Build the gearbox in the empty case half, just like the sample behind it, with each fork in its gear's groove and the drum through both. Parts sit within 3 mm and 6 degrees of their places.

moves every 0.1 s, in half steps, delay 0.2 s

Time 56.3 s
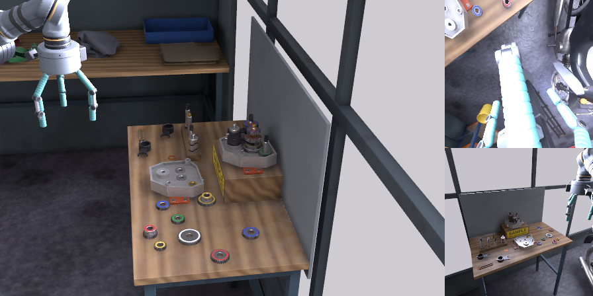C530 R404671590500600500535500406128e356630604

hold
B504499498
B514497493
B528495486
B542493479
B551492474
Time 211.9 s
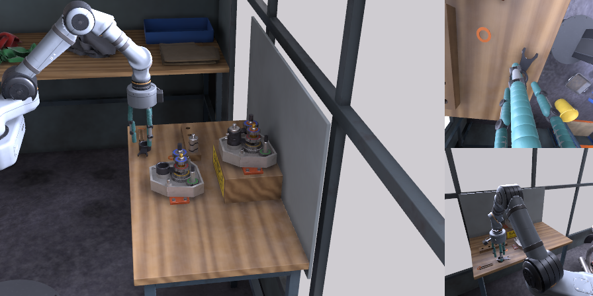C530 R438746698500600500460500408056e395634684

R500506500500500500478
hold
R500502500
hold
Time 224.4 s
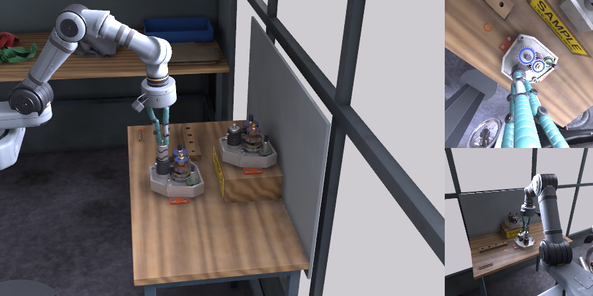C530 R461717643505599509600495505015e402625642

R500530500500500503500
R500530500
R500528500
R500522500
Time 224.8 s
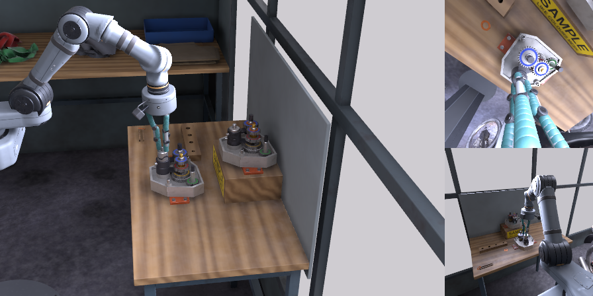C530 R461724643504600509600496505015e405627642

R499514498
R499508498
R500504500
hold
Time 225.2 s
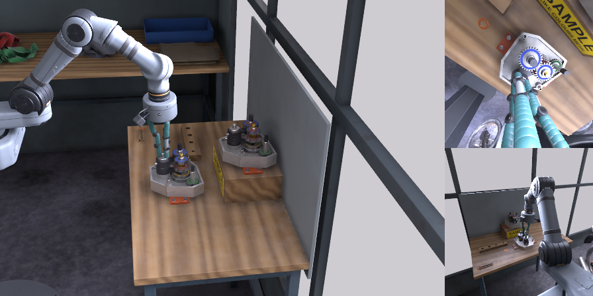C530 R461727643504599509600495505015e405628642

hold
R500500500500500500500
hold
hold
hold
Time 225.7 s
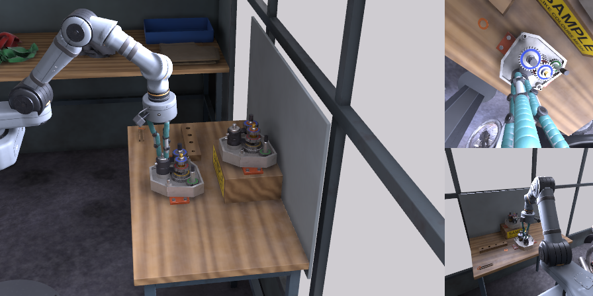C530 R461727643504599509600496505015e405628642

R500498500
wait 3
R500500500500500500510
R500500500500500500507
hold
hold
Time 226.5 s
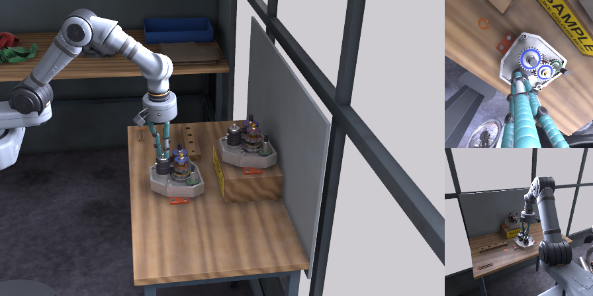C530 R461727643504599509600496505021e405628642

R500496500
R500478500
R500464506
R499470527498502501500
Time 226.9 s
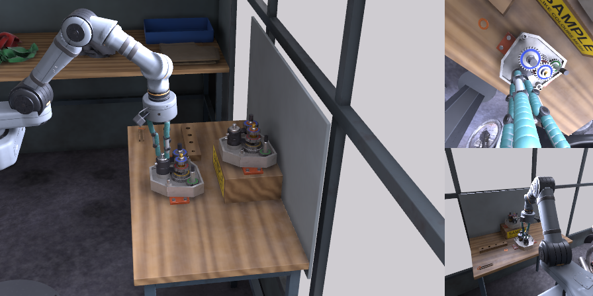C530 R461725643504599509600496505022e405627642

R502486551497506503518
R505506580494510502500
R505520598493510504500
R504524607494512502500
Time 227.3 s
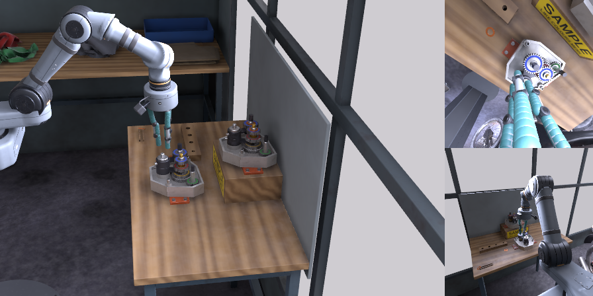C530 R461722654503600507600497501030e404627648

R505530604494512502500
R504544594494510502500
R502562580496508501500
R501574554497506500500
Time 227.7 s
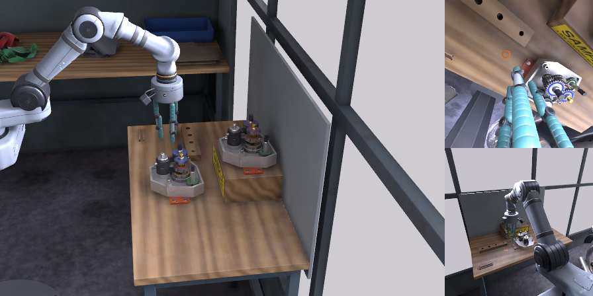C530 R462729676500600502600500493040e409633663

R501574528
R502556509
R501536502
R502522499
